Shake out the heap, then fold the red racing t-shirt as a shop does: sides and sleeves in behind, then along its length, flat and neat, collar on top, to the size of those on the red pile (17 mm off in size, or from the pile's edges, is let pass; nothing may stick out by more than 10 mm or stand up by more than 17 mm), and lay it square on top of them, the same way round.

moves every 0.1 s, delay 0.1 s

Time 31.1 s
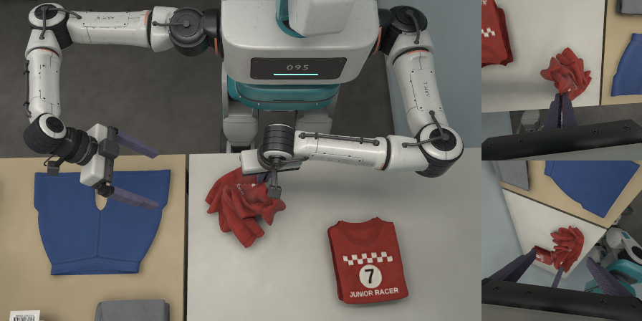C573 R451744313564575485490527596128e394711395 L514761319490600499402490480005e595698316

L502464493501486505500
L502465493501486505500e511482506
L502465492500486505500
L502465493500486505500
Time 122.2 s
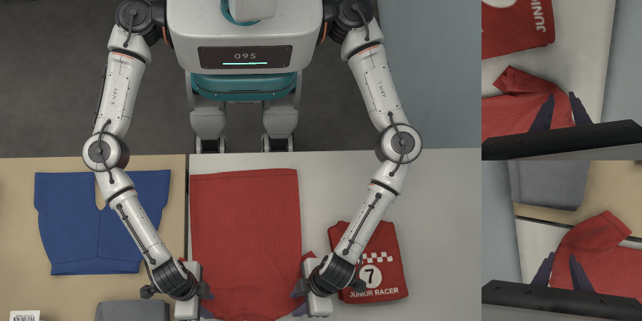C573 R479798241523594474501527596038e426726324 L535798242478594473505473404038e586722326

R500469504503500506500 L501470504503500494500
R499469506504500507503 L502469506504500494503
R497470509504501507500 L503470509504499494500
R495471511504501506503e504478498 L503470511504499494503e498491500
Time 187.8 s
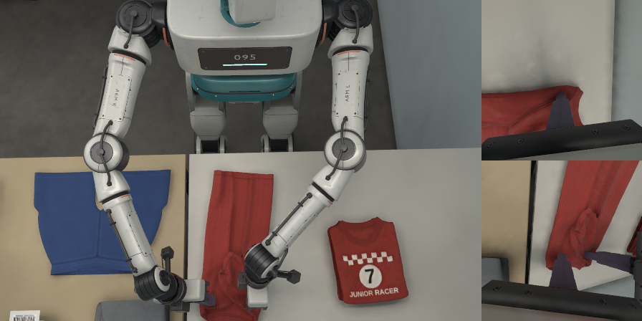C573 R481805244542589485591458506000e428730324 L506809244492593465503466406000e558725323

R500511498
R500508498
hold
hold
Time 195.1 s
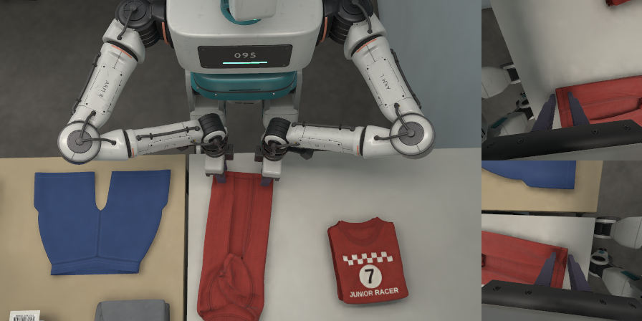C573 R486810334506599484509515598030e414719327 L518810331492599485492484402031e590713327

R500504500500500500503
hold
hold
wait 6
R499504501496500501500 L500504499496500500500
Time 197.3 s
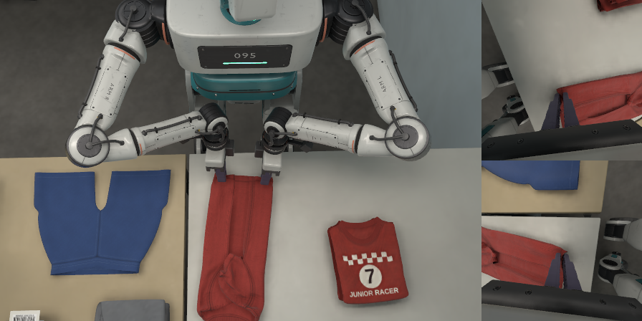C573 R486810331504595468509532594004e418721325 L517810329490595469493468405004e588715326

R499501499498500501500 L500501499
L500501499499500500500
hold
R500502500500500500490
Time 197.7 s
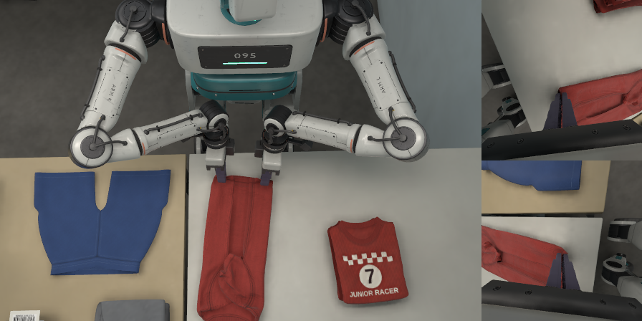C573 R486810331504594465509534593004e419721325 L517810328490594466493465406004e588716326

hold
hold
hold
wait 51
R500498501501500500500 L501498502501500500500
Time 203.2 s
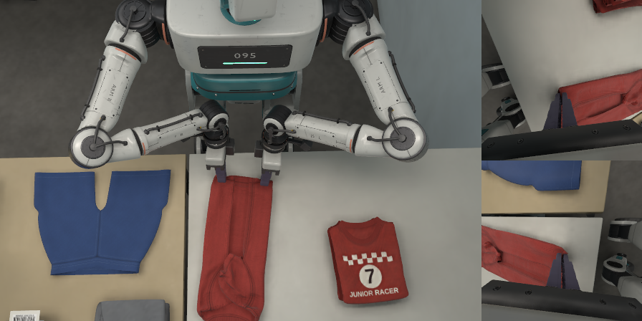C573 R486810331504594465509535593004e419721325 L517810328490594466493465406004e588716326

R500494502502500500500 L501494503e500493500
R500490505502500500500e499496501 L501490505502500500500e501489500
R500485507503500500500e499489500 L500486507503500500500
R500482509505500500500e498484500 L500482510505500500500
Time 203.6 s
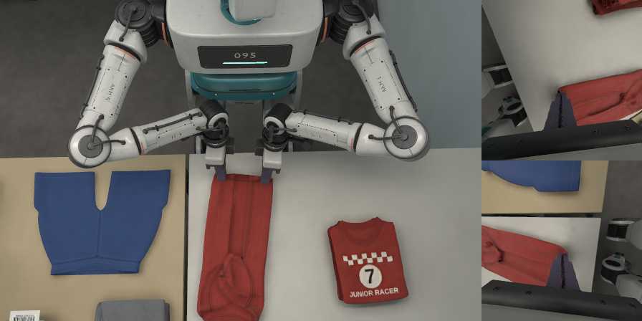C573 R486806332504594467509532594004e418718325 L518806330490594468494467406003e588712326

R501480511507499499500e494483501 L501480511507501499500
R502480513508499499500 L502480512509501499500
R502481514509500499500 L501481514510500499500
R501481515510500500500 L501481515510500499500
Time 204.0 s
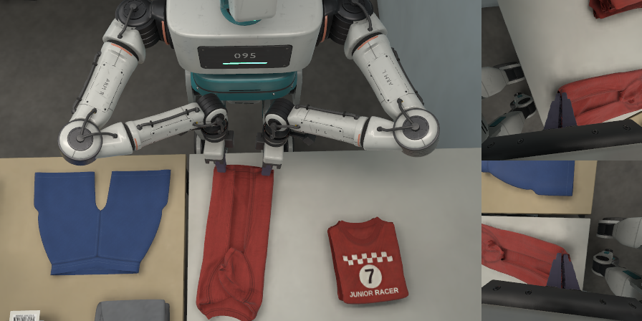C573 R487797337505597478509522597004e415712326 L518797335491597479492478403003e591705328

R501481515510499500500 L501481515510500499500
R501482515510499499500 L501482516510500499500
R501482515511500499500 L501482516510501499500
R501481516512500499500 L501481516511501499500
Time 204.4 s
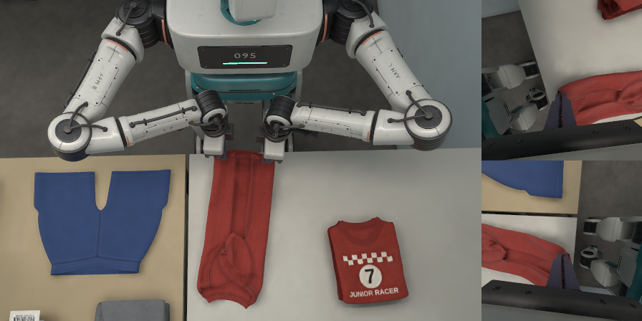C573 R487789344506600492508507599004e412707328 L518789342493600494492493401003e594700330

R502481516512500499500 L502481515512500499500
R502481516512500499500 L502481515512500499500
R501481515512499499500 L501481516512501499500
R501483514511499499500 L501483515511501499500e502495502
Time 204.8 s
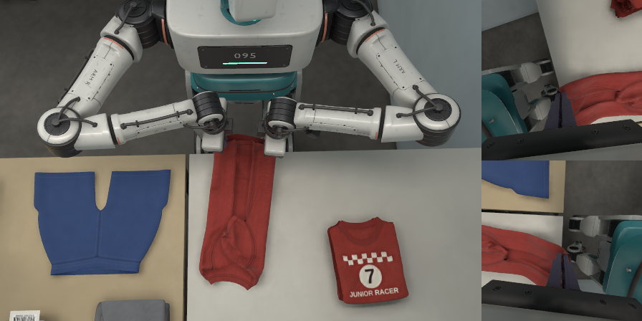C573 R488780351508599511508489599004e409706329 L519780349494599512491511401003e596699331

R501485513510500499500 L501485513510500499500
R501489510508500500500 L501488509507500499500
R501493507505500500500 L501493506505500500500
R500496503503500500500 L500497503503500500500
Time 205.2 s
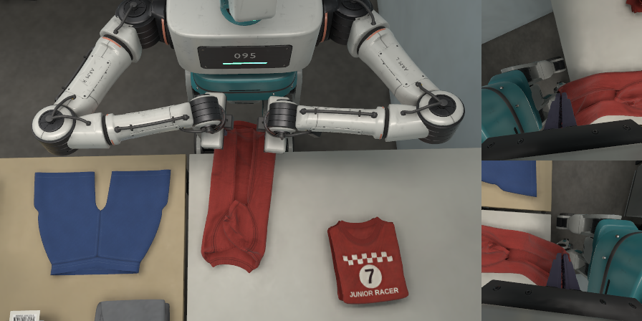C573 R488774356509597524507476597004e408706330 L519774354495597525491524403003e597698332

R500499501 L500499501
hold
hold
R500500500
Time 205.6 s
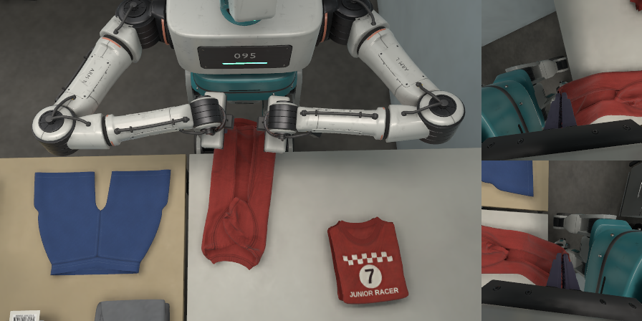C573 R488774357509596525507474596004e408706330 L520774354495596526491526404003e597698332

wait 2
R500500499
R500498496 L500498497
R499496493 L499496493
R498494489500501500500 L498494488500501500500
R498492484e495494503 L498493483
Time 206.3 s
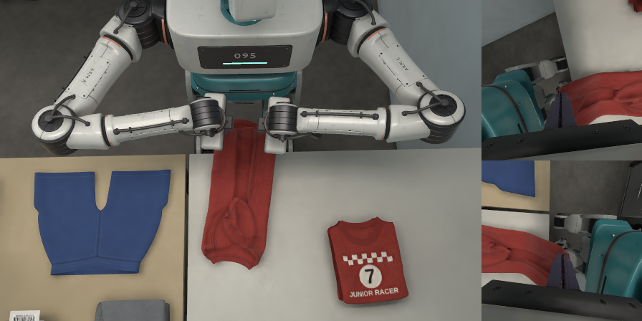C573 R488772355509596525507474596004e407706330 L519772352495596526491526404003e597697332

R498491480500502500500 L498492480500501500500
R497491479 L497491478500502500500
R497492478500501500500 L497492476
R497493476500502500500 L497493476500501500500
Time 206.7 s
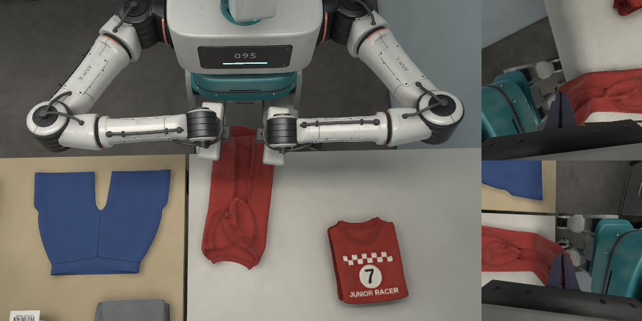C573 R487768346510596525510474596004e405704331 L518769343496596527488526404003e595697331

R497495476 L497495476500501500500e493496498
R497496476 L497496476e491497497
R497497476 L497497476499501500500e493500497
R498498476 L497498475
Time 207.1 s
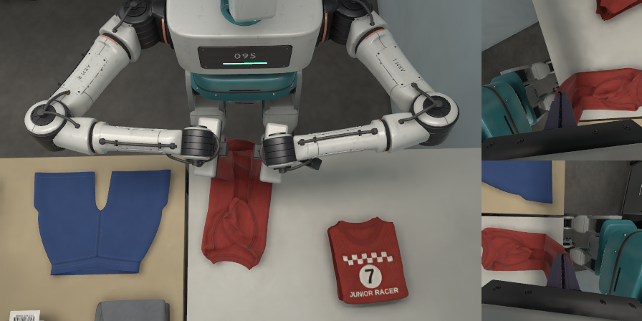C573 R485766335510596525511474596004e405704331 L517766332496596527487526404003e592697330

R497499476 L497498475
R497499475 L497498475
R497499476e504499498 L497499475
R497501477e504498498 L497501475
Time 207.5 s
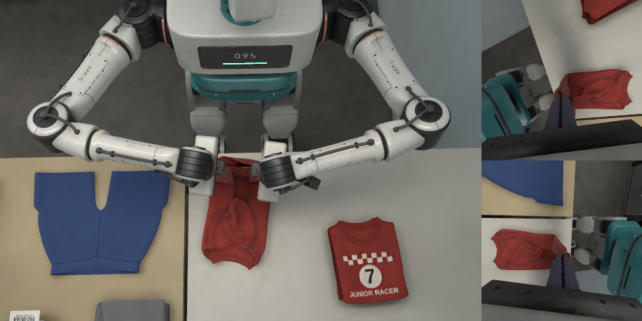C573 R484765324510596525511474596004e406705331 L515765321496596527487526404003e588698328

R497504476499501500500 L497504476
R497507476 L497506476499500500500
R497509477499500500500 L497509476
R497511477498500500500 L497511476498500500500
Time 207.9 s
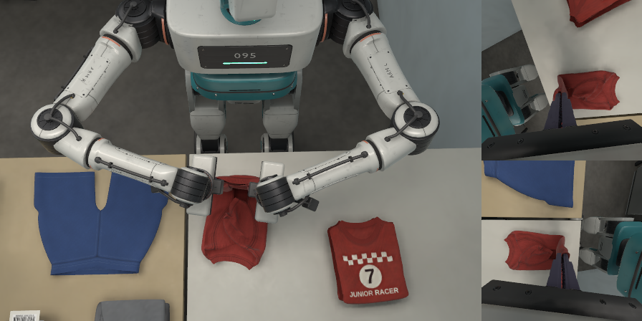C573 R483768313510596525512474596004e409706329 L514767310496596526487526404003e583700326

R497512478 L497512478
R497512479 L497512478e488504497
R498514480499500501500 L497514479499500500500
R498515481 L497515480
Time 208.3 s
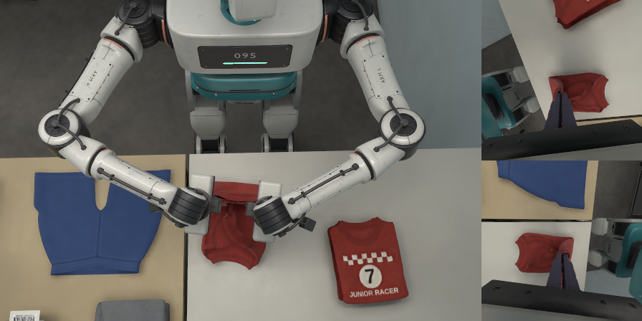C573 R481773304510597523512475596004e412709328 L513773300496597525487524404003e577703324

R498516481499500500500 L498516481498499500500
R497517482e505505498 L498517481
R497518482498500500500 L498518481
R498518482 L497518482498500501500
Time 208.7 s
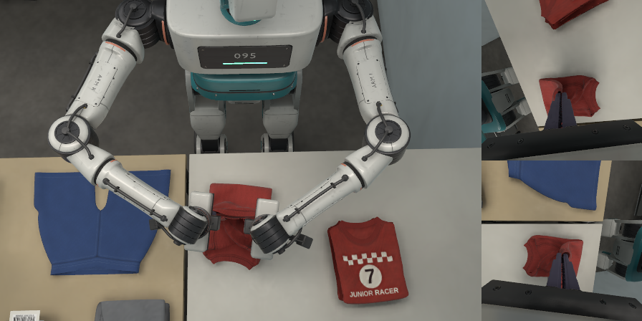C573 R480780295510597522512477597004e415712326 L512780291496597524487523404003e571708323

R498518484498500500500 L497518482
R498518484 L498518483498500500500
R498519484498500500500 L498519484498500500500
R499520484498500501500 L498520484498500500500
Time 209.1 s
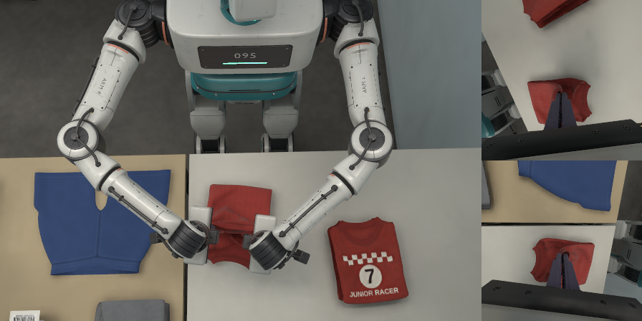C573 R479789288510597520512479597004e418716325 L511788284496598522487521403003e565714322

R499520485498501501500 L498520484498500500500
R498520486498500500500 L498520485498500500500
R498518488 L498519487498500500500
R499516490499500500500 L498516489498500500500
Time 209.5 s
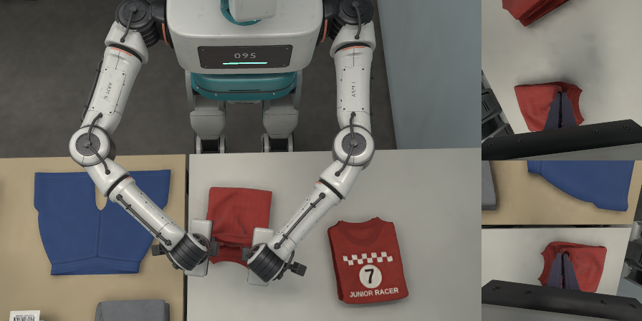C573 R479798282509598518512481597004e423721324 L510797277495598520487519403003e557720323

R499512492 L499512492
R499508495499500500500 L500509495
L499505498499500500500
R500501499 L500501499
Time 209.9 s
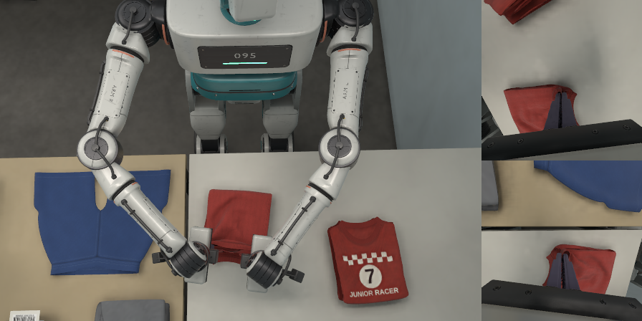C573 R478802279509598517511482598004e424723324 L509802274495598519487518402003e553723323

hold
hold
hold
hold
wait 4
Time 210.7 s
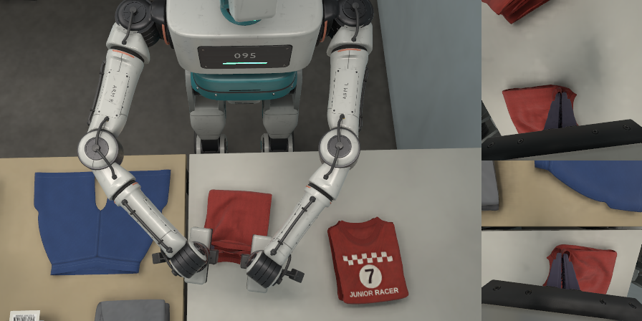C573 R478802278509598517512482598004e424723324 L509802274495598518487517402003e554722323

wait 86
R500502501 L500502499
R500504501 L499504498
R500505500 L499505498
R500505500e502499499 L500504498
R500505500 L500504498
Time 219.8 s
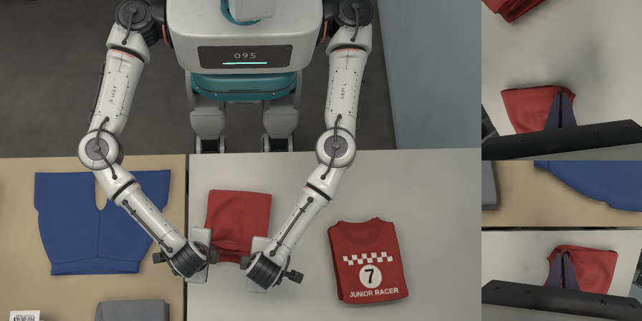C573 R478804279509598517512482598004e425723324 L509804273495598518487517402003e551724324

R500503500500501500510 L500505498500500500507
R500503499500500500506 L500503497
R500501498500500500513 L499501497500500500514
R500500497 L499500497
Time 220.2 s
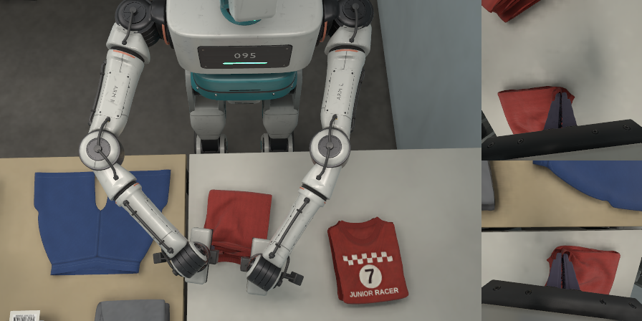C573 R478805278509598517512482598004e425724324 L509805272495598518487517402003e548725325

R499499497 L500499497
R499499498 L500499497
R500499498 L500499497
R500498497498500500500 L499499497499500500500
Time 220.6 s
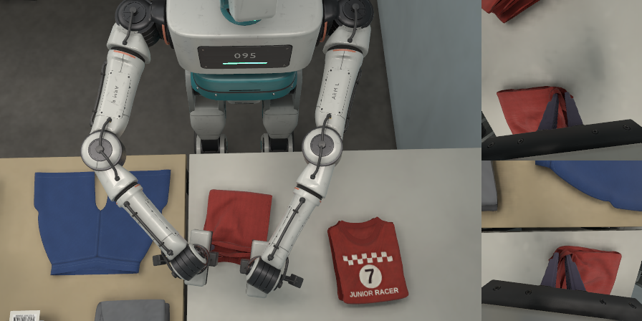C573 R478805277509598517512482598017e426724323 L509805271495598518487517402017e543726326

R500496496497500500500 L499497496498500500500
R499494495496500501500 L500493495496500500500
R499491495495500501500 L500490494494500501500
R500486496494500501500 L500487496494500501500e530483494
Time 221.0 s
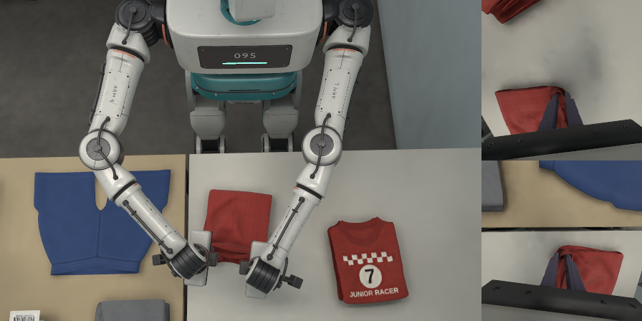C573 R478803275508599512512487598017e424722324 L509803269495599514487513402017e551723324

R500483497493500501503 L499483498494499501503
R499482498493501501500 L499481499493499501500
R500480500494500500507 L500480499493500502507
R500481501495500499500e487486504 L501481501495500502500
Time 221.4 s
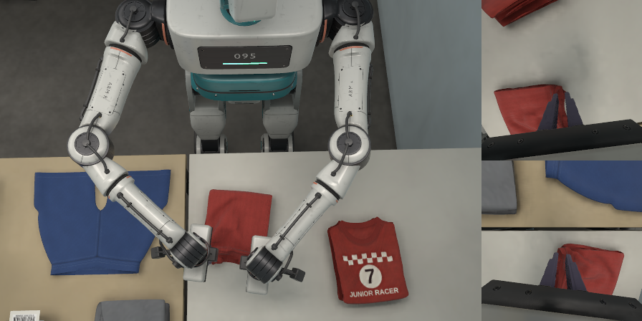C573 R478795274507600501513498599024e418717325 L508795268494600503487502401017e563714322

R499482503496500499504 L502482503497500502504
R497483506497500499500 L503483505497500503500
R497484508497500498503 L505484507497500503503
R496484511497500498500 L507483509497500503500
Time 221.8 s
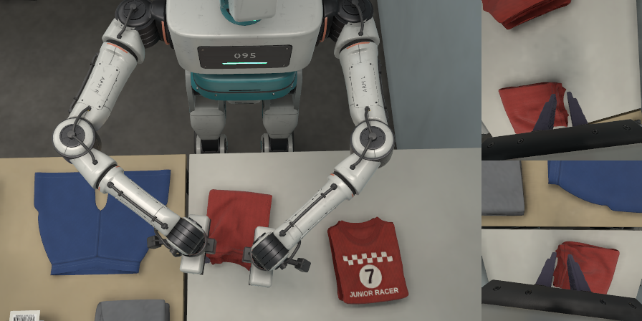C573 R477787276509599495513504599031e412712327 L510787270490599497488495401031e572709323

R495484513497500498503 L508484512498500503503
R495486513497500498500 L508486512498500502500
R496488512498500499500 L507489511498500502500e518490505
R497492510499500499500 L506492508e514491505
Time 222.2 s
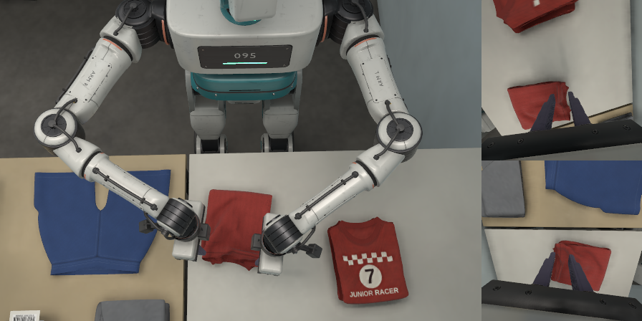C573 R475781282512599489513509599034e404709331 L513781274486599492488490401034e583704325

R497495507499500499500 L505495506500500501500
R498497504 L502497504
hold
hold
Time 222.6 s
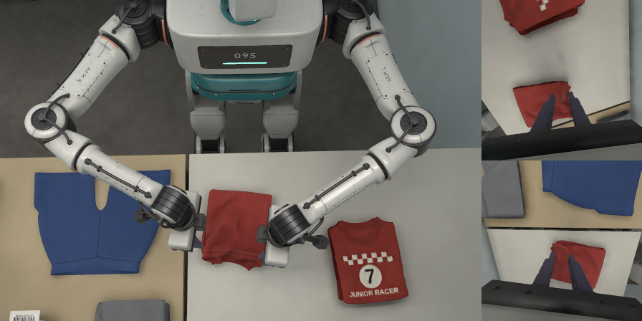C573 R474778284513598488513510599034e402709333 L515778277485598491488489401034e586703326

hold
R502501504499500501503 L500501505499500500503
R503502510497500501505 L500502511497500499505
R505503516495500502500 L500503517495499499500
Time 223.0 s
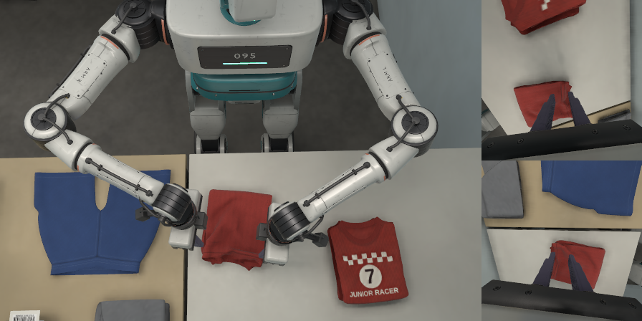C573 R475779286512598486513512598039e402708333 L515779279485598489488487402034e587702327

R506505520494500503504e497496502 L500504522494498499509
R507507524493500503500e500494501 L500506526492499498500
R508509526492500504503 L500509529492499498503
R508510526492500504500 L500511530492498498500e504493503
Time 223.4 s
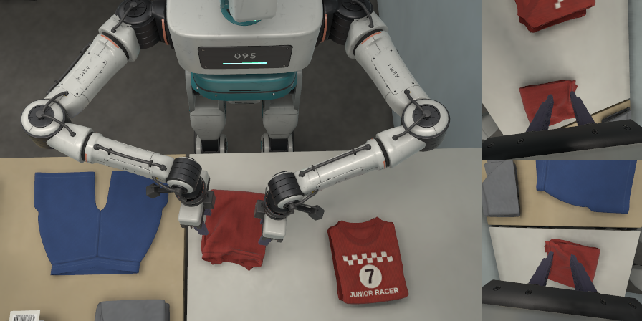C573 R478782297506597475512524596046e402707333 L515782291488597478490476403046e592700329

R508512526493500503500 L500512528492498499500e502493502
R507515525494500502500 L500514528493499499500
R507517523496500501500 L500516527495500500500
R507519522496500501500 L500520526497500500500
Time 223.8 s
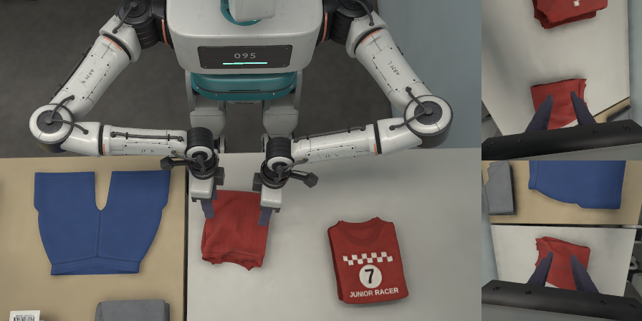C573 R481788308503594466511534593046e405709331 L515788303489594466491465407046e592699330

R506522522496500501500 L500522524497499500500
R506521519497500500500 L500522521497500500500
R505519516498500500500 L500520518497500501500
R503515512498500500500 L500516514498500501500
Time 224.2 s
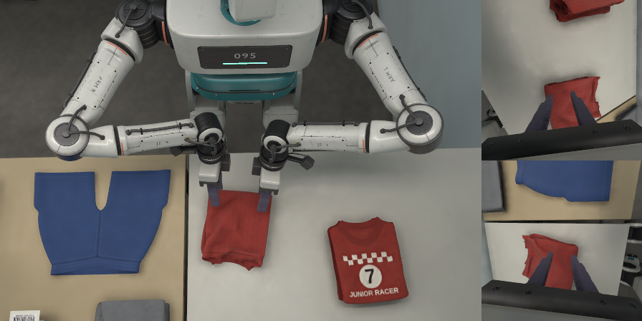C573 R484797316503592460511539591046e411716328 L515797312489592462492461408046e590705328

R502511508498500500500 L500511509498500500500
R501506504 L500506504
hold
L500500500
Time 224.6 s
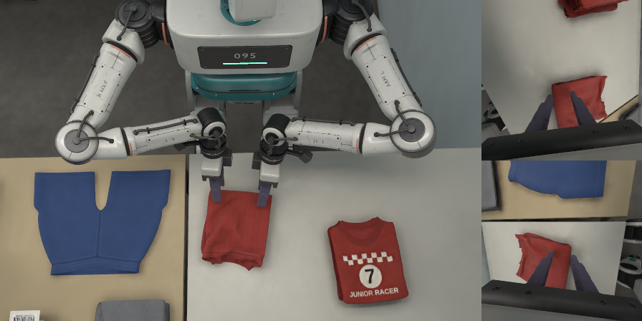C573 R484800318502591459511541591046e413719327 L515801315489591460492459409046e589708327

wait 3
R500502499 L500501500
R500504499501500500500 L500504500501500500500
R500506500 L500507500
R499508501501500500500 L500508500501500500500
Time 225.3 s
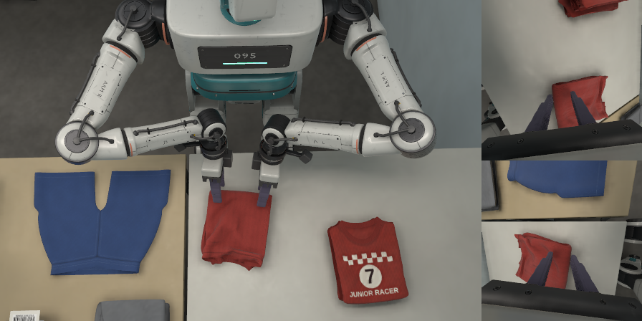C573 R484802318503591460511540591046e413719327 L515802315489591461492460409046e589709327

R500510501 L500509500501500500500
R500511500501500500500 L500511500501500500500
R500511500502500500500 L500511500501500500500
R500509500 L500509501501500500500e496503499
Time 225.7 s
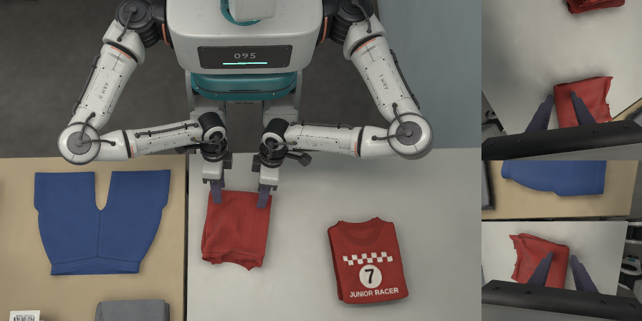C573 R484806318502592461511538592046e413722327 L515806315489592462492461408046e589712326

R500506500 L500506500501500500500
R500504500 L500504499
R500504500
hold
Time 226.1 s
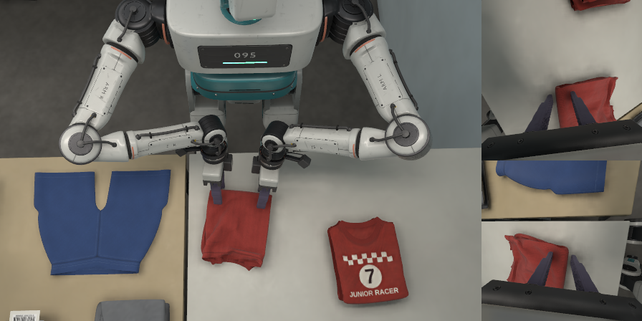C573 R484808318502592462511538592045e413723327 L515808315489592463492462408045e588712326

L500504499500500500500
hold
R500504500501500500500 L500504499501500500500
R500504500505500499500 L501504500504500500500
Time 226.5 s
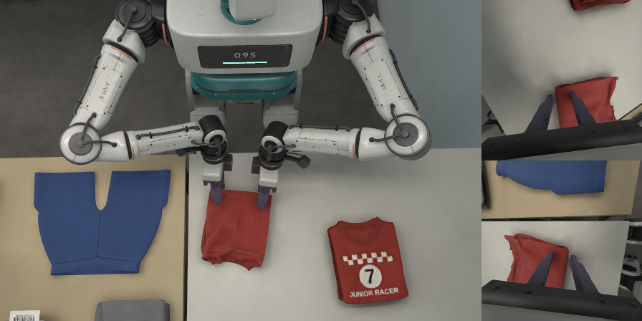C573 R484808318502593462511537592045e413723327 L515808315490593464491463407045e588712326

R500503500508500499495 L501503500507500500495
R500502500504500499500 L500502499504500500500
R500501499499500500489 L500501499499500500489
R500501498496500500500 L500501497496500500500
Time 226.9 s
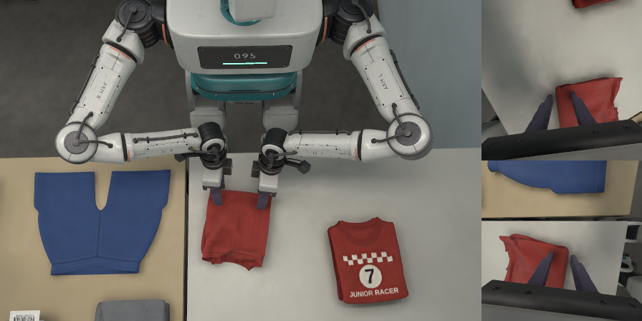C573 R484808318503595468511532594034e412722328 L515808315490595469491468406034e588711326

R500500497494500500493 L500500496494500501493
R499500496493500500500 L500500497493500501500
R499500496493500501495e506499497 L500500497493500501495
R500500496492500501500e509502497 L500500496492499501500
